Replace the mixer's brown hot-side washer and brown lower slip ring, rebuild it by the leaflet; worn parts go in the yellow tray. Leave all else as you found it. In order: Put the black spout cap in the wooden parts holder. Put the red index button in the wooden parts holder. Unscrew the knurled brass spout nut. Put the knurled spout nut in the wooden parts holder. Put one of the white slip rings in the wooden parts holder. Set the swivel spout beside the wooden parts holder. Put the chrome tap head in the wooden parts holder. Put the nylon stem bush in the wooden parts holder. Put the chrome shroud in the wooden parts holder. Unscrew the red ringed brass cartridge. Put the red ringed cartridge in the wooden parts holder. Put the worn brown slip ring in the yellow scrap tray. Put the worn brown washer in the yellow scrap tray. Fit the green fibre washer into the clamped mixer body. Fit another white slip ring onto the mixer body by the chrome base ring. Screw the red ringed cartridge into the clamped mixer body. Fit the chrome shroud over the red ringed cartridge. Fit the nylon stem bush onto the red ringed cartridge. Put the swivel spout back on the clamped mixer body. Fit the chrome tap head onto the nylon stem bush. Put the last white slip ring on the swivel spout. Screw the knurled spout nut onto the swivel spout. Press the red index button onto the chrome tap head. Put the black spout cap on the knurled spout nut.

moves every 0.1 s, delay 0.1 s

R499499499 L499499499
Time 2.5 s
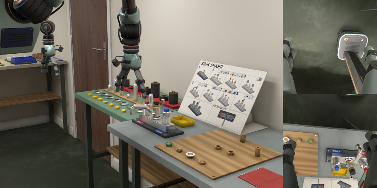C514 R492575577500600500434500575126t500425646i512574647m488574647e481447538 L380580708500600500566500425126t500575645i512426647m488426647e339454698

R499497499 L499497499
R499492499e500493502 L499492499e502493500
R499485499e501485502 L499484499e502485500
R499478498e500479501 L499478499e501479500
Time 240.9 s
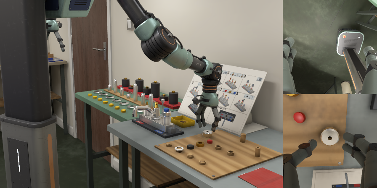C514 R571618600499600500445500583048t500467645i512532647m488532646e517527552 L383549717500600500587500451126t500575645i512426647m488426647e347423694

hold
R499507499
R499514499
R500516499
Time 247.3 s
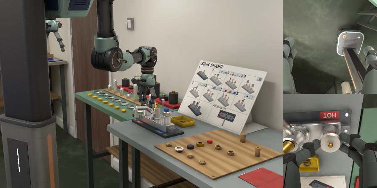C514 R509607648501600501445500583033t500474645i512525646m488524646e470543579 L383549717500600500587500451126t500575645i512426647m488426647e347423694

Rt500502500i500498500m500498500
Rt500499500i500501500m500501500
R500498499t500498500i500502500m500502500
R500492499t500497500i500504500m500504500
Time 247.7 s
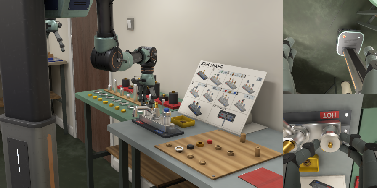C514 R509607648501600501445500583036t500473646i512526647m488525647e470543579 L383549717500600500587500451126t500575645i512426647m488426647e347423694

R501485498t500496500i500504500m500505500
R500479498i500504500m500505500
R500476498
R500479499
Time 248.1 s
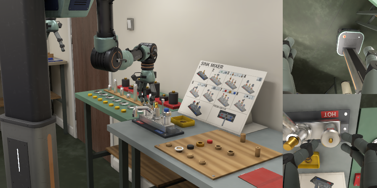C514 R509600648501600501445500583044t500469646i512530647m488530647e469543578 L383549717500600500587500451126t500575645i512426647m488426647e347423694

R500485499t500499500
R500492499
hold
R500499499
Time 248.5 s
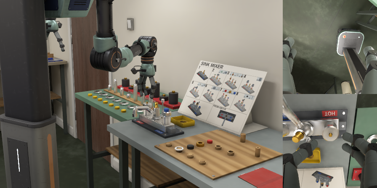C514 R509595648501600501445500583046t500468646i512531647m488531647e469543579 L383549717500600500587500451126t500575645i512426647m488426647e347423694

hold
Rt500499500
Rt500493502i500506502m500506502
Rt500480504i500520503m500520503
Rt500469503i500532502m500532502
Rt500467498i500531499m500531499
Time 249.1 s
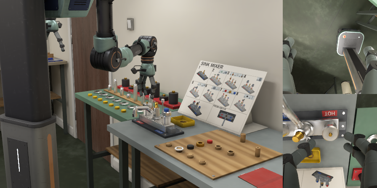C514 R509595648501600500445500583072t500455649i512544650m488544650e469543579 L383549717500600500587500451126t500575645i512426647m488426647e347423694

Ri500524496m500524496
Rt500487496m500513497
Ri500507498
hold
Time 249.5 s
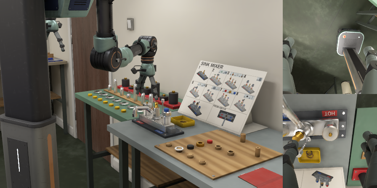C514 R509595648501600500445500583126t500427646i512572647m488573647e469543579 L383549717500600500587500451126t500575645i512426647m488426647e347423694

hold
R501495496t500505500i500495500m500496500
R502490492t500513500i500488500m500488500
R506490480t500512500i500488500m500489500
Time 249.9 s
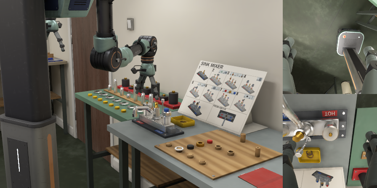C514 R509594648500600500445500583125t500428646i512571647m488571647e469543578 L383549717500600500587500451126t500575645i512426647m488426647e347423694

R511493467t500510500i500489500m500490500
R514497455t500507500i500489500m500490500
R516499449t500505500i500489500m500489500
R517501447t500505500i500489500m500490500
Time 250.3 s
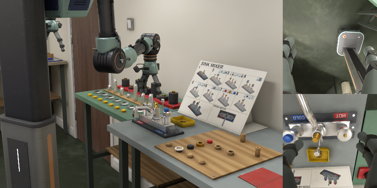C514 R513592633501600501445500583097t500442646i512555647m488556647e478543560 L383549717500600500587500451126t500575645i512426647m488426647e347423694

R517503446t500506500i500489498m500490500
R516506448t500507500i500488493m500489495
R516508447t500508500i500488488m500489492
R516510449t500509498i500488486m500487484
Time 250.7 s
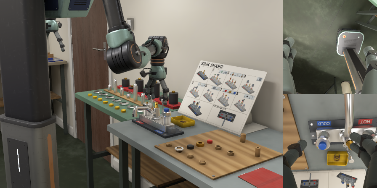C514 R521594611501600501445500583075t500449646i512540642m488542645e495531533 L383549717500600500587500451126t500575645i512426647m488426647e347423694

R516513449t500509495i500496494m500489488
R516516449t500509491i500497495m500497493
R516518450t500509489i500497498m500498498
R515520452t500510492i500500499m500501500
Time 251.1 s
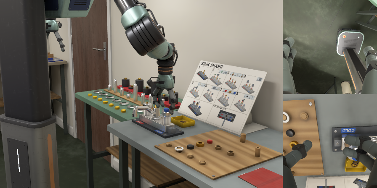C514 R528600590500600500445500584053t500461639i512532632m488531631e510510516 L383549717500600500587500451126t500575645i512426647m488426647e348423694

R514522454t500505501i500498499m500497499
R514524454t500499500m500498499
R514526454t500500495i500499499
R511526462t500502494
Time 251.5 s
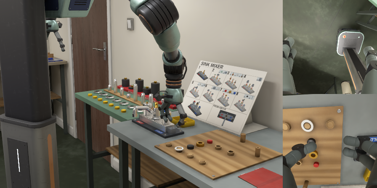C514 R534610570500600500445500584046t500466635i512530631m488529630e514500512 L383549717500600500587500451126t500575645i512426647m488426647e348423694

R508527470t500500498i500499500m500499500
R505523483t500502500i500496499m500497499
R501517493t500499500i500499500m500499500
R499509499t500503498i500498499m500498499
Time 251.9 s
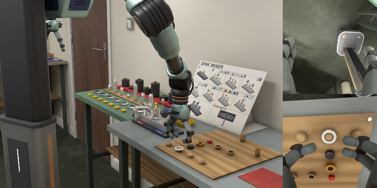C514 R538621559500600501445499584042t500468631i512528630m488528630e508506512 L383549717500600500587500451126t500575645i512426647m488426647e348423694

Rt500501499i500502501m500502501
hold
R500499499
R500500499i500501500m500501500
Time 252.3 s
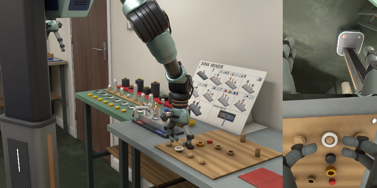C514 R537622560500600501445500584042t500469630i512529631m488529631e508507512 L383549717500600500587500451126t500575645i512426647m488426647e348423694

R500505499
R500510499
R499511500
R499509500
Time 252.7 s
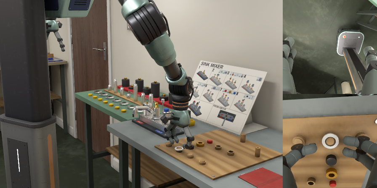C514 R538625559500600501445500584043t500469630i512529631m488529631e505511514 L383549717500600500587500451126t500575645i512426647m488426647e348423694

hold
hold
R500499500500500500500
hold
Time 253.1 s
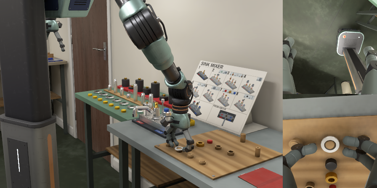C514 R538627560500600500445500584043t500469630i512529631m488529631e504512514 L383549717500600500587500451126t500575645i512426647m488426647e348423694

Rt500505500i500496500m500496500
R499500499t500506500i500495500m500495500
Ri500495500m500495500
Rt500503500i500495500m500495500
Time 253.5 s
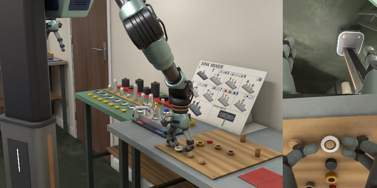C514 R538627560500600500445500584035t500474630i512526631m488526631e504513514 L383549717500600500587500451126t500575645i512426647m488426647e348423694

Rt500502500i500495500m500495500
Rt500502500i500495500m500495500
Rt500503500i500495500m500495500
Rt500503500i500495500m500495500
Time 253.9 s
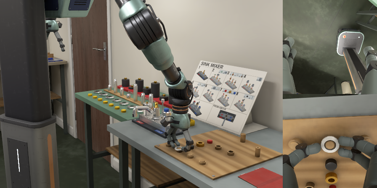C514 R538627560500600500445500584027t500476630i512520631m488520631e504513514 L383549717500600500587500451126t500575645i512426647m488426647e348423694

Rt500499499i500499500m500498500
Rt500502498i500498499m500498499
Rt500505497i500496498m500496498
Rt500508497i500494497m500495497
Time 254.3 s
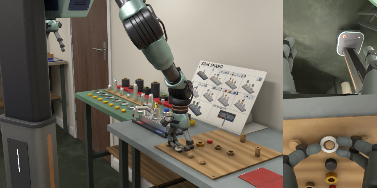C514 R538627560500600500445500584025t500477629i512519631m488518631e504513514 L383549717500600500587500451126t500575645i512426647m488426647e348423694

R499498500
R500494499t500509497i500492497m500493497
R499490500t500509496
R498482506
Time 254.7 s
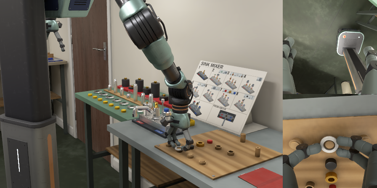C514 R538626560500600500445500584024t500477630i512519631m488518631e505510513 L383549717500600500587500451126t500575645i512426647m488426647e348423694

R495476513
R493472526
R490471536
R489474543
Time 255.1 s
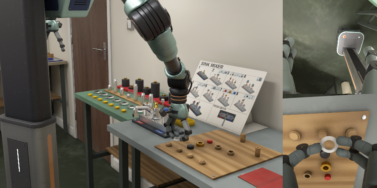C514 R536616568500600500445500584024t500477630i512519631m488518631e510506513 L383549717500600500587500451126t500575645i512426647m488426647e348423694

R487477545
R487480548
R487482547
R487483548
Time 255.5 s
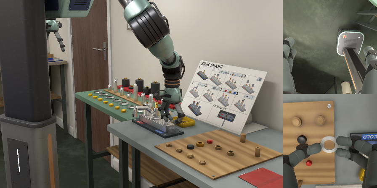C514 R531607587500600500445500584024t500477630i512519631m488518631e505518520 L383549717500600500587500451126t500575645i512426647m488426647e348423694

R487484548
R487485549
R487486548
R487488548
